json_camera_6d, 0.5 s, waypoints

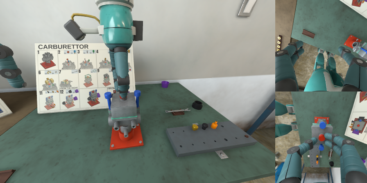R -36 -8 223, 0 88 48, -23 -47 85, 19, tips 0 -19 145, 12 17 146, -12 18 146. L -275 -8 146, 1 87 48, 87 -24 42, 95, tips 0 56 146, 12 -55 147, -12 -56 147. Base. Head -9 29. Camera 284, 0 -88 -48
{"right": {"position": [-0.036, -0.008, 0.223], "rotation": [-0.973, 0.110, -0.202, -0.230, -0.469, 0.853], "gripper": 0.019, "thumb": [0.000, -0.019, 0.145], "index": [0.012, 0.017, 0.146], "middle": [-0.012, 0.018, 0.146]}, "left": {"position": [-0.275, -0.008, 0.146], "rotation": [-0.487, -0.420, 0.766, 0.873, -0.242, 0.423], "gripper": 0.095, "thumb": [0.000, 0.056, 0.146], "index": [0.012, -0.055, 0.147], "middle": [-0.012, -0.056, 0.147]}, "base": [0.000, 0.000, 0.000], "head": [-0.150, 0.500]}

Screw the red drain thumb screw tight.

{"right": {"position": [-0.035, -0.003, 0.227], "rotation": [-0.560, 0.398, -0.727, -0.829, -0.271, 0.490], "gripper": 0.019, "thumb": [0.000, -0.018, 0.145], "index": [0.012, 0.017, 0.146], "middle": [-0.012, 0.017, 0.146]}, "left": {"position": [-0.275, -0.008, 0.146], "rotation": [-0.487, -0.420, 0.766, 0.873, -0.242, 0.423], "gripper": 0.095, "thumb": [0.000, 0.056, 0.146], "index": [0.012, -0.055, 0.147], "middle": [-0.012, -0.056, 0.147]}, "base": [0.000, 0.000, 0.001], "head": [-0.147, 0.499]}
